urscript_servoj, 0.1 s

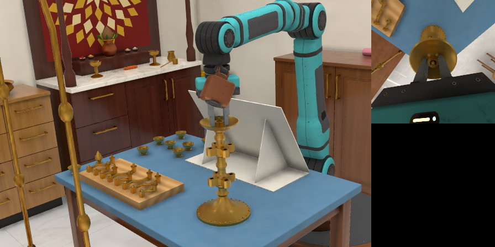R joints -34 3 90 0 86 -45, 581 357 278, 0 0 -100, -98 19 0, 26. Base. Camera 1002 1486 642, -27 -92 -29, -95 30 -7
servoj([-0.6016, 0.0541, 1.5752, -0.0005, 1.5062, -0.7827])
rq_move(194)
set_base([0.000, 0.000, 0.0000])

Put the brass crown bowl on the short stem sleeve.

servoj([-0.6022, 0.0554, 1.5764, -0.0008, 1.5051, -0.7821])
rq_move(159)
set_base([0.000, 0.000, -0.0003])
